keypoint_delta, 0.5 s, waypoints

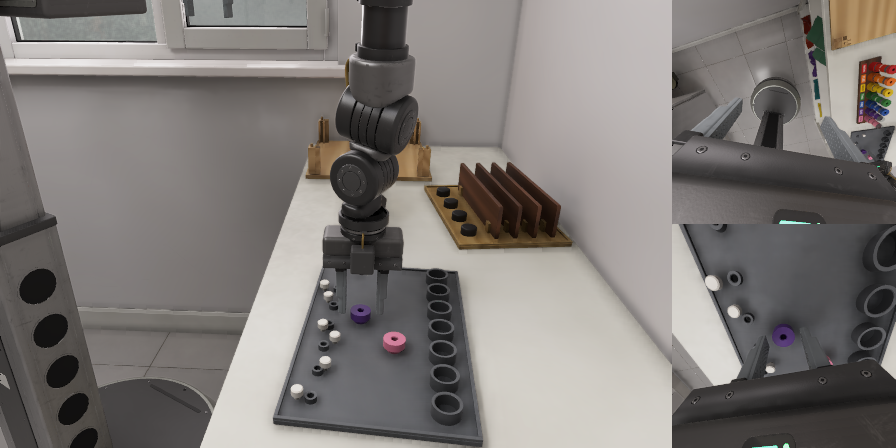R 38 434 644, 0 100 0, 100 0 -6, 45. L -295 55 1279, 0 100 0, 85 0 -52, 110. Camera 473, 0 42 91, 100 0 0

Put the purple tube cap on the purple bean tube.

R499509500501500501501500501 L500500500
